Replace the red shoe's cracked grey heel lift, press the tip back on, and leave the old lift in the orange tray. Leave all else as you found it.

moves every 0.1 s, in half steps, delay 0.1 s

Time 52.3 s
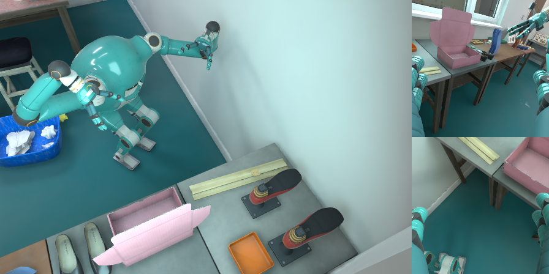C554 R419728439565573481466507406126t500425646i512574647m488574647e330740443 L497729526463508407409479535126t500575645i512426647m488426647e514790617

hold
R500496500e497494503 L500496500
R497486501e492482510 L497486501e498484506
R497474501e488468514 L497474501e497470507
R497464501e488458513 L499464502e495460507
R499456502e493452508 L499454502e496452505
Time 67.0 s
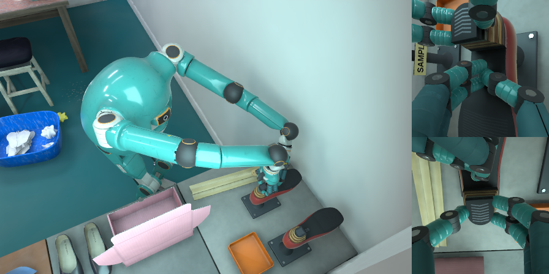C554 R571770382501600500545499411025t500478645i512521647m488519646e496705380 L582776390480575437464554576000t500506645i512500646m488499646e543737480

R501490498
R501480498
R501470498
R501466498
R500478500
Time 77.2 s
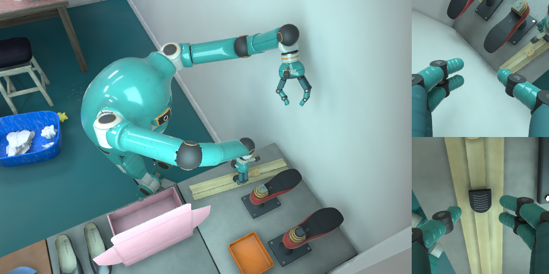C554 R551803413500600500530500405045t500468645i512531647m488530646e496707379 L591699436525582448418546534040t500529645i512472647m488472647e552702516

Rt500497501i500502501m500503501
Rt500487503i500512503m500513503
Rt500476504i500525503m500526503
Rt500465501i500537500m500537500
Rt500470498i500529498
Ri500521496m500520497
Rt500488497m500509498
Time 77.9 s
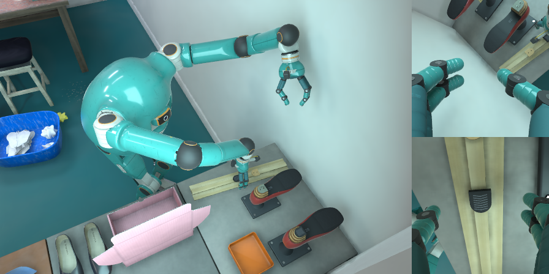C554 R551803413500600500530500405118t500432648i512567649m488567648e496707379 L591699436525582448418546534040t500529645i512472647m488472647e552702516

Rt500493498
Rm500502499
R499486502t500509500i500492500m500492500
R499458502t500513500i500488500m500489500
R500430500i500488500m500489500
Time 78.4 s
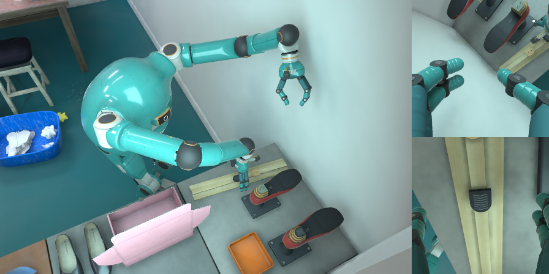C554 R551800413500600500530500405123t500428646i512569647m488569647e495704379 L591699436525582448418546534040t500529645i512472647m488472647e552702515

R498410499t500509499i500489499m500490499
R502400496t500507499i500489499m500490499
R505398493t500506500i500488500m500490500e478446500
R513406479499498502500t500506500i500487500m500489500
R526414459500494500500t500507500i500487494m500488497
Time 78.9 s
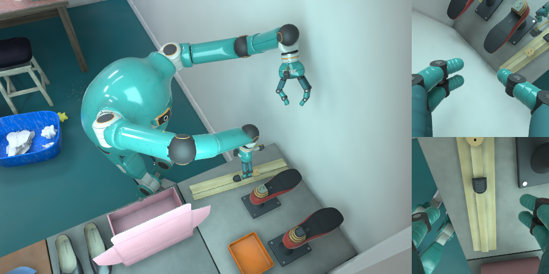C554 R552775412500600500530500405092t500442646i512551646m488553647e490691377 L591699436525582448418546534040t500529645i512472647m488472647e552702515

R536436439500490500500t500508500i500488491m500489495
R546462424500488500500t500509500i500487485m500488488
R555482414500488500500t500509498i500493491m500487486
R555492412500486500500t500509495i500496493m500493491
R546506424500488500500t500509491i500498497m500496494
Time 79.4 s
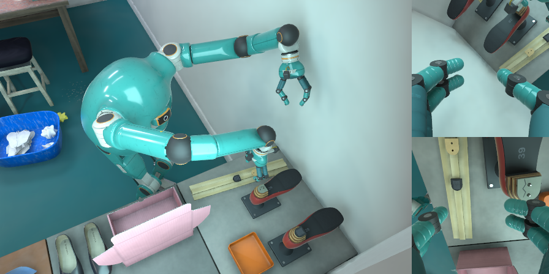C554 R564763393500600501539501408061t500454645i512532633m488533634e492696377 L591699436525582448418546534040t500529645i512472647m488472647e552702515

R537524442498492499500t500510488m500499498
R523538464498494499500t500511492m500500499
R510542487t500509499i500494498m500495498
R503534497t500499501i500499500m500499500
Rt500499496
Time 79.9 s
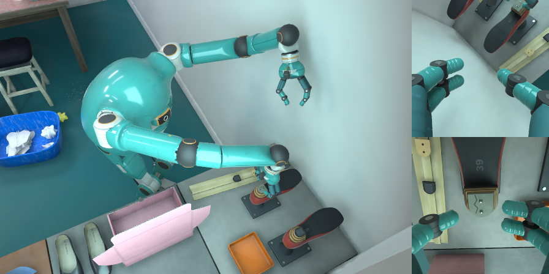C554 R571770382499600501545501411043t500469635i512529630m488529630e497706380 L591699436525582448418546534040t500529645i512472647m488472647e552702515

R500502500t500500496i500501500m500501500
Rt500505497i500496499m500496499
Rt500500499i500501500m500501500
R500504500t500500498
R502510501i500503501
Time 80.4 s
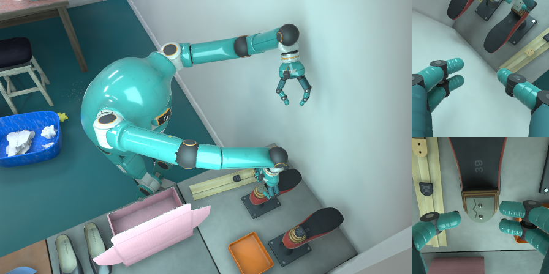C554 R571772382500600500545500411041t500470631i512528630m488528630e496706380 L591699436525582448418546534040t500529645i512472647m488472647e552702515

R503516499
R503516499498498499500
R500512500
R500506500
hold
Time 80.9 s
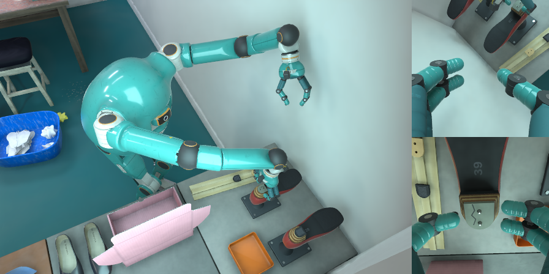C554 R571775382500600500546500411044t500469629i512530631m488530631e497708380 L591699436525582448418546534040t500529645i512472647m488472647e552702515

hold
Rt500507500i500495500m500495500
hold
Ri500495500m500495500
R500502500i500495500m500495500
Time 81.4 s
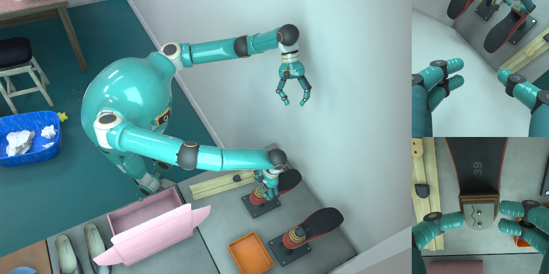C554 R571775382500600500545500411033t500475629i512526631m488526630e497708380 L591699436525582448418546534040t500529645i512472647m488472647e552702515

Ri500495500m500495500
R500500500t500496500i500495500m500495500
Ri500495500m500495500
Ri500495500m500495500
Ri500500501m500495500
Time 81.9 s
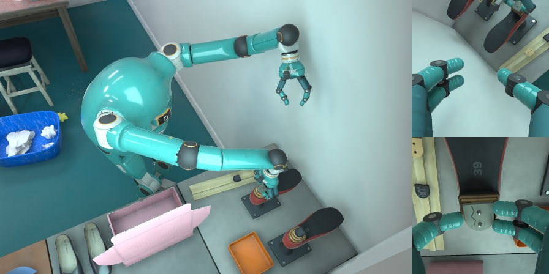C554 R571775382500600500545500411030t500472629i512519631m488519631e497708380 L591699436525582448418546534040t500529645i512472647m488472647e552702515

Ri500501500m500495500
Rt500503500i500499500m500499500
Rt500506499i500497499m500499499
Rt500508498i500494498m500498498
R500496500t500508498i500494498m500495498
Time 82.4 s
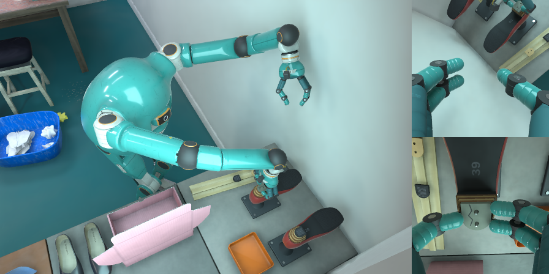C554 R571775382500600500546500411027t500473629i512519631m488518631e497708380 L591699436525582448418546534040t500529645i512472647m488472647e552702515

R501486498m500494497
R501476498t500508497
R500468500
R491462485497496503500
R478458463491490505500
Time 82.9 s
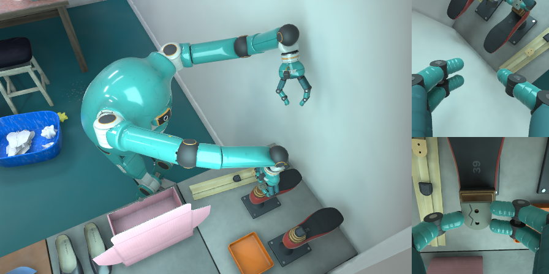C554 R570768381499600499547499412027t500474630i512518631m488517631e496705380 L591699436525582448418546534040t500529645i512472647m488472647e552702515

R465460442488482508500e479464478
R450468432485476511500
R443478427481474514500
R447492429479474513500
R455504430479474513500
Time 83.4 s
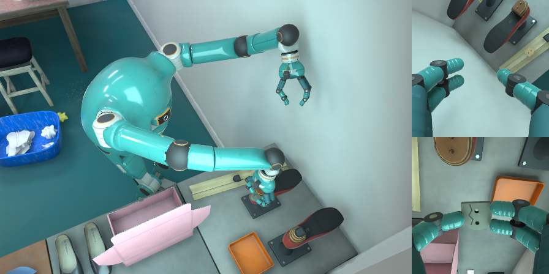C554 R558761362492598482565492424027t500474630i512518631m488517631e488696371 L591699436525582448418546534040t500529645i512472647m488472647e552702516

R465520434480474511500
R473538433479474513500
R482554432479474513500
R494570437482474512500
R502580442483476510500e517544501
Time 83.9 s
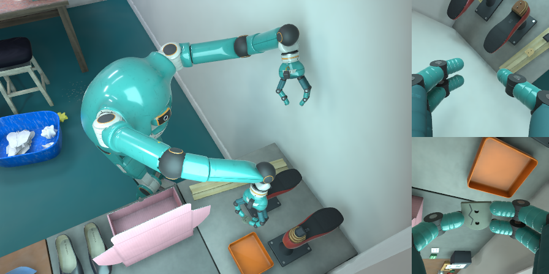C554 R551772343488592462582488445027t500474630i512518631m488517631e486700365 L591699436525582448418546534040t500529645i512472647m488472647e552702516

R510586448483478510500e523550514
R515588454484480508500
R517588459486482507500
R516580466489486506500
R515570474491488505500
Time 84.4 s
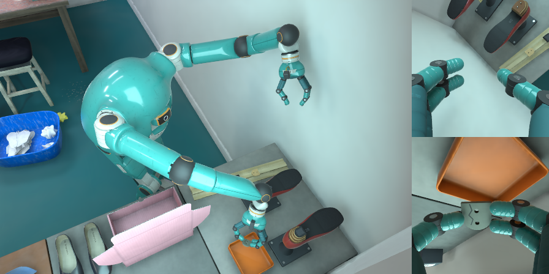C554 R555796331488585448592490462027t500474630i512518631m488517631e493718370 L591699436525582448418546534040t500529645i512472647m488472647e552702516

R512554481493490501500
R507534488496494500500
R502514494
R502502501
hold
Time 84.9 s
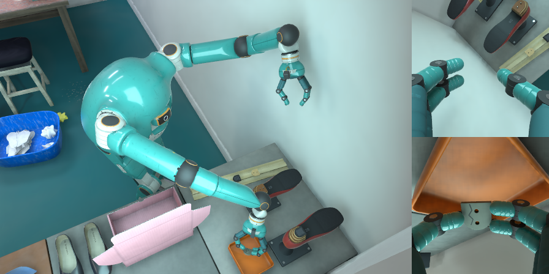C554 R557803328490583445594490467027t500474630i512518631m488517631e495726373 L591699436525582448418546534040t500529645i512472647m488472647e552702516

hold
R501520487497498501500
R501538477497496501500
R501540481497496501500t500509496m500494498
R502526490t500507497i500496499m500496499
R501516498t500502499i500499500m500498500
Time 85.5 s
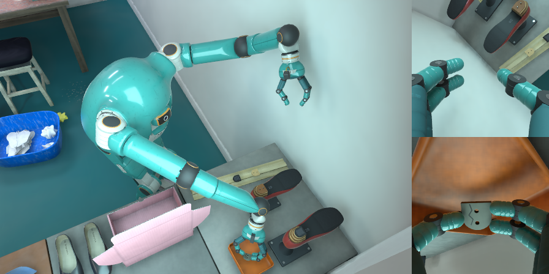C554 R557811324490582443594490469027t500474630i512518631m488518631e495735376 L591699436525582448418546534040t500529645i512472647m488472647e552702515

R501508498t500499500i500501500m500501500
Rt500497500i500502499m500502499
Rt500496500i500504499m500504499
Rt500492500i500510500m500511500
Rt500495500i500511500m500511500
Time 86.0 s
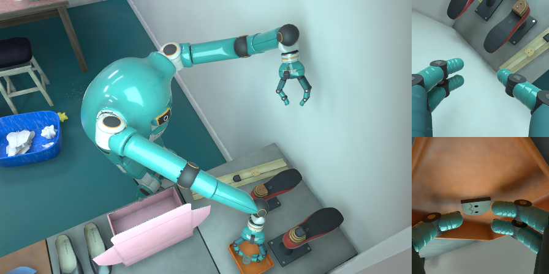C554 R557812324490582443594490469034t500470630i512522631m488522631e496737377 L591699436525582448418546534040t500529645i512472647m488472647e552702516

Rt500498500m500509500
R499496502
R496472509503504499500
R489446517505508498500
R478424528506512496500
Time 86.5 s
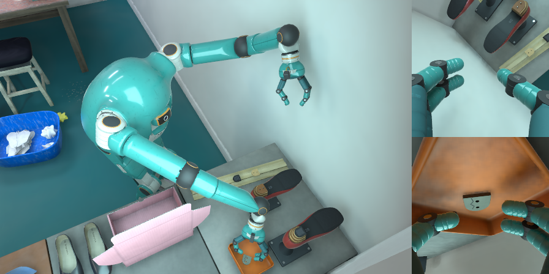C554 R556806326490583445593489466045t500468630i512531631m488530631e494728373 L591699436525582448418546534040t500529645i512472647m488472647e552702516

R467416534509514495500
R463410539509514495500
R461412542509514495500
R459414546510514496500e459412479
R460416551511516494500
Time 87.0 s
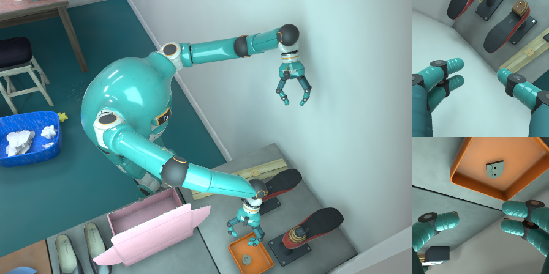C554 R546783337488587453588487454045t500468630i512531631m488531631e484702363 L591699436525582448418546534040t500529645i512472647m488472647e552702516

R462420556511518494500
R464424561510518496500
R468426567510518496500
R471432575511518494500
R479442582512520492500
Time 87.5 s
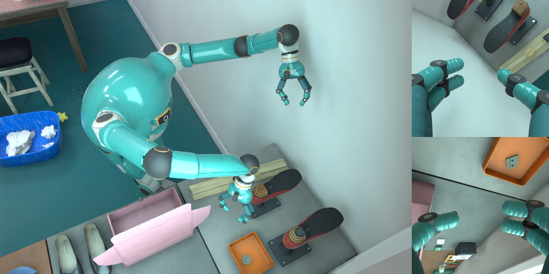C554 R537762355487592463578486440045t500468630i512531631m488531631e475686361 L591699436525582448418546534040t500529645i512472647m488472647e552702516

R489452591515522491500
R501470593515522491500e509476525
R512488596514522493500
R525506597514522493500
R536522592514522493500
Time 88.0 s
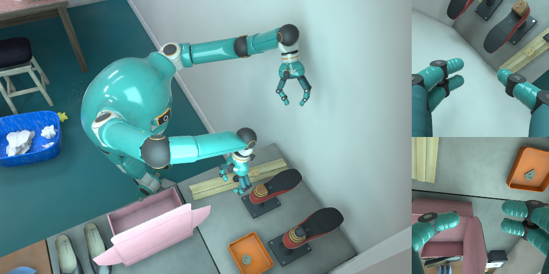C554 R538756381489597477563489423045t500468630i512531631m488531631e477681367 L591699436525582448418546534040t500529645i512472647m488472647e552702515

R543538585512520492500
R548548578512518492500e544526540
R551556571510516491500
R553558565509514493500
R554564559509512493500
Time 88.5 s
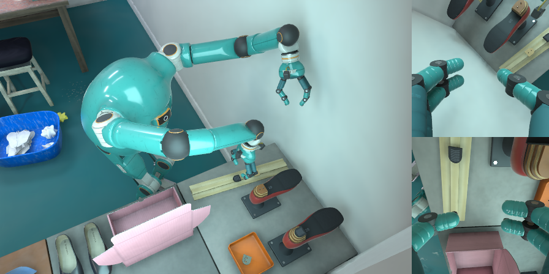C554 R551769402493599489548494413045t500468630i512531631m488531631e490690379 L591699436525582448418546534040t500529645i512472647m488472647e552702515

R553568554509512493500
R554574548507512492500
R555576544507512494500
R552578541507512494500
R552582536507510494500
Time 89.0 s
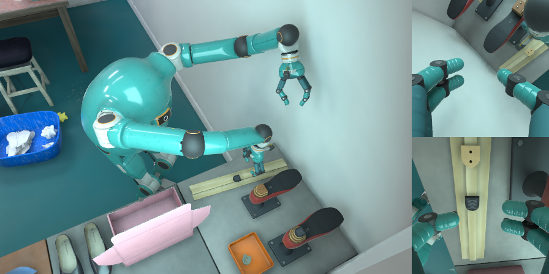C554 R566789416497600497537498407045t500468630i512531631m488531631e501709392 L591699436525582448418546534040t500529645i512472647m488472647e552702515

R547582528505508493500
R538580522504506495500
R527566513502504496500
R516548504
R508526501501500498500
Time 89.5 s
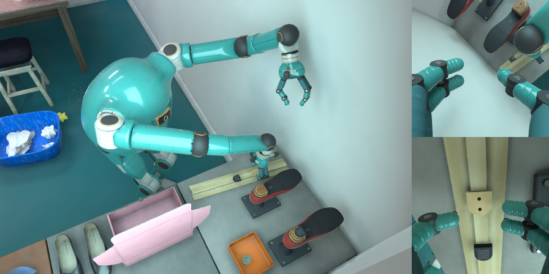C554 R574808421499600500532500405045t500468630i512531631m488531631e505729406 L591699436525582448418546534040t500529645i512472647m488472647e552702515

hold
hold
hold
R500506500
R500514500
R502516501499498497500
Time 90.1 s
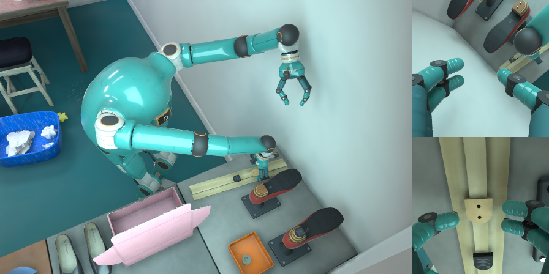C554 R575810421500600500533500405045t500468630i512531631m488531631e504731407 L591699436525582448418546534040t500529645i512472647m488472647e552702515

R502514501
hold
R500504500
hold
Rt500503500i500495500m500495500
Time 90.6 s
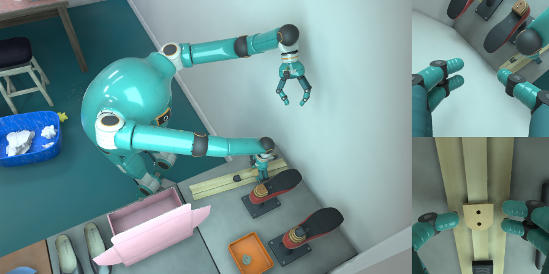C554 R575813421501600500533499406045t500468630i512531631m488531631e504732407 L591699436525582448418546534040t500529645i512472647m488472647e552702515

hold
R500502500i500495500m500495500
Rt500506500i500495500m500495500
R500500500i500495500m500495500
Ri500495500m500495500
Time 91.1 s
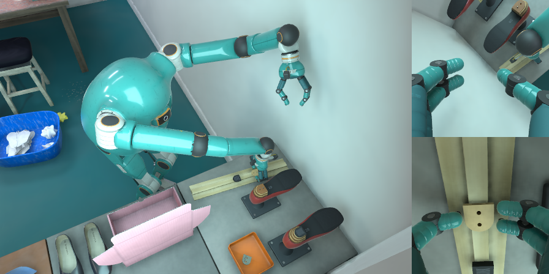C554 R575813421501600500533499406032t500474630i512524631m488524631e504732408 L591699436525582448418546534040t500529645i512472647m488472647e552702515

Rt500503499i500495500m500495500
Rt500503499i500495500m500495500
Rt500498500i500499500m500495500
Rt500500499i500499499m500498499
Rt500503498i500498498m500497498
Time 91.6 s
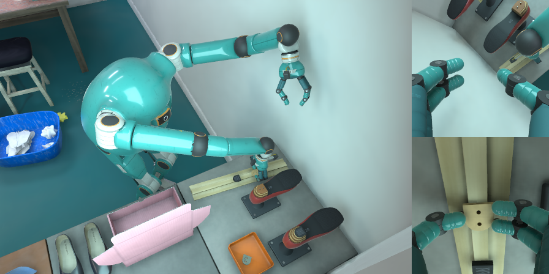C554 R575813421501600500533499406028t500474630i512520631m488519631e504732407 L591699436525582448418546534040t500529645i512472647m488472647e552702515

Rt500505497i500497498
Rt500507498i500495499m500496498
Rm500495498
hold
Rt500507497i500494498m500494498
hold
R500494500
R499482502
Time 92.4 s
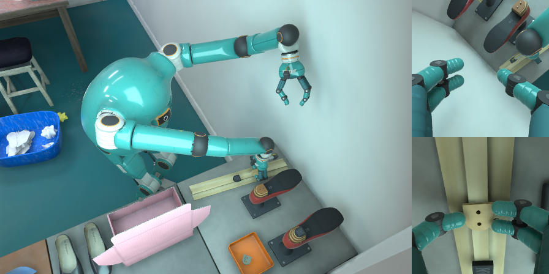C554 R575812421501600500533499406027t500475630i512520631m488520631e504732407 L591699436525582448418546534040t500529645i512472647m488472647e552702515

R498460506
R494436510
R494414510e499428480
R494400508e496424488
R497392503
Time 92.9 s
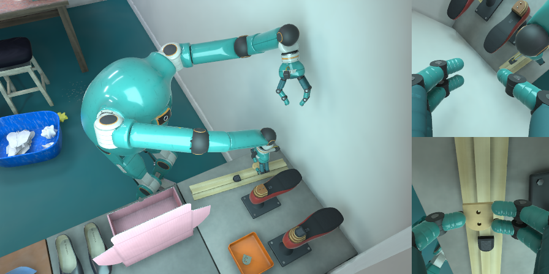C554 R574793423501600499533499406027t500475630i512520631m488520631e504716402 L591699436525582448418546534040t500529645i512472647m488472647e552702516

R498392499
R499396482501498503500
R497402460501496503500
R495422433500494500500
R495446412500492500500
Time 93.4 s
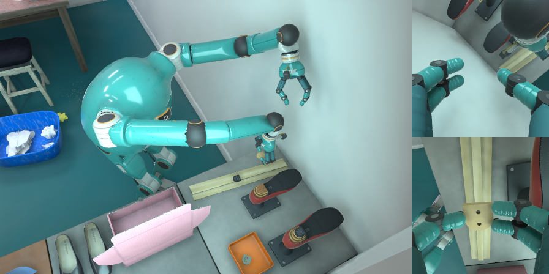C554 R574767415501600500536499407027t500475630i512520631m488519631e501702396 L591699437525582448418546534040t500529645i512472647m488472647e552702516

R494472398501490503500
R494488394501490503500
R493498391500490500500
R494504398500492500500
R495516422499494502500
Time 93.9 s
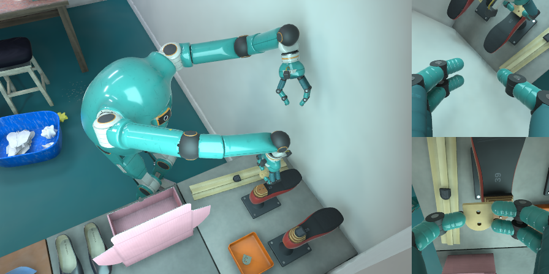C554 R572763386500600501544500410027t500475630i512520631m488519631e497703384 L591699436525582448418546534040t500529645i512472647m488472647e552702516

R498534462
R501534487
R501518498
hold
hold
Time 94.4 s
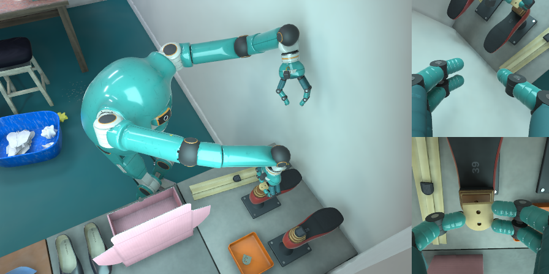C554 R572769381499600500545500411027t500475630i512520631m488519631e497706382 L591699436525582448418546534040t500529645i512472647m488472647e552702516

hold
R498510504499502497500
R497518507499506497500
R496516505
R499512502
R500510500
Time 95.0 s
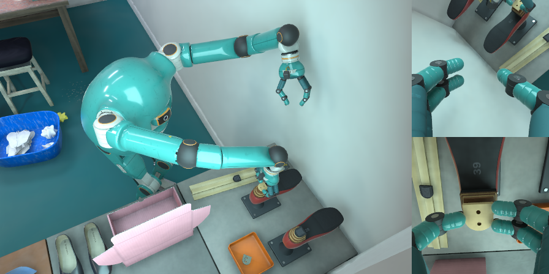C554 R571772382500600500543499410027t500475630i512520631m488519631e497706380 L591699436525582448418546534040t500529645i512472647m488472647e552702516

R500512500e501498503
R500512500
R500508500
R500504500
R500502500
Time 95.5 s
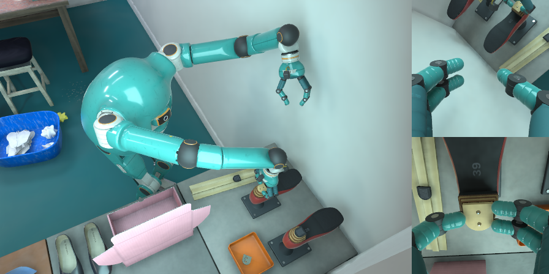C554 R571775382500600500543500410027t500475630i512520631m488519631e497707380 L591699436525582448418546534040t500529645i512472647m488472647e552702515

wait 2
Rt500503499i500497499m500497499
R500498500t500500499i500499500m500499500
R500496500t500498500i500502500m500502500
R500492500t500497500i500503500m500503500
R500470500t500496500i500506500m500506500
R498450506t500493501i500510500m500510500
